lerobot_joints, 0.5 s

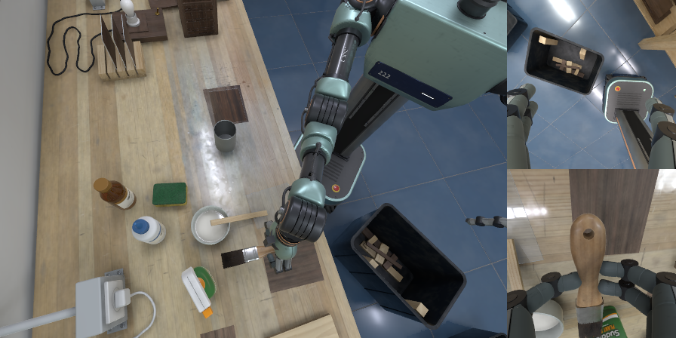R joints 65 -13 44 -7 -98 -36, 720 -109 72, 21 1 -98, 69 71 16, 16, tips 0 -18 128, 12 15 130, -12 14 130. L joints -9 139 120 -48 59 -68, 411 363 184, 0 0 -100, 0 -100 0, 126, tips 0 75 145, 12 -74 147, -12 -74 147. Torso joints 580. Camera 811 -185 750, -36 -11 -92, -50 86 9
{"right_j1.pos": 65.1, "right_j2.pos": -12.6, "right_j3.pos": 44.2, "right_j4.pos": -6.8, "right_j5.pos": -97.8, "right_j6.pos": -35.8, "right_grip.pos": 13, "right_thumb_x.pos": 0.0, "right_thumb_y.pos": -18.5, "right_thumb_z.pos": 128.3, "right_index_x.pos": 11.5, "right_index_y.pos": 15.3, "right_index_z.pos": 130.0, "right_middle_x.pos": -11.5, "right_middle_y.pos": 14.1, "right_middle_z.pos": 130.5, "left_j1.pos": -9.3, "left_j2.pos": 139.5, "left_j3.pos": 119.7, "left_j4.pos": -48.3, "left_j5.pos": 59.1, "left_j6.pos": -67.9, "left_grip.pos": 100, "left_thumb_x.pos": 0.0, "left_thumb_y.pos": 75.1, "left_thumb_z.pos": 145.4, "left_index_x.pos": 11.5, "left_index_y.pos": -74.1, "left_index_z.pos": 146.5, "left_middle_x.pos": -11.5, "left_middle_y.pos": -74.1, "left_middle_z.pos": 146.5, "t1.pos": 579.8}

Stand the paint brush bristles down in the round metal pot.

{"right_j1.pos": 62.1, "right_j2.pos": 1.8, "right_j3.pos": 61.0, "right_j4.pos": 24.8, "right_j5.pos": -105.4, "right_j6.pos": -20.4, "right_grip.pos": 1, "right_thumb_x.pos": 0.0, "right_thumb_y.pos": -5.2, "right_thumb_z.pos": 121.3, "right_index_x.pos": 11.5, "right_index_y.pos": 2.4, "right_index_z.pos": 123.1, "right_middle_x.pos": -11.5, "right_middle_y.pos": 1.3, "right_middle_z.pos": 123.4, "left_j1.pos": -9.3, "left_j2.pos": 139.4, "left_j3.pos": 119.7, "left_j4.pos": -48.4, "left_j5.pos": 59.2, "left_j6.pos": -67.9, "left_grip.pos": 100, "left_thumb_x.pos": 0.0, "left_thumb_y.pos": 75.1, "left_thumb_z.pos": 145.4, "left_index_x.pos": 11.5, "left_index_y.pos": -74.1, "left_index_z.pos": 146.5, "left_middle_x.pos": -11.5, "left_middle_y.pos": -74.1, "left_middle_z.pos": 146.5, "t1.pos": 579.8}
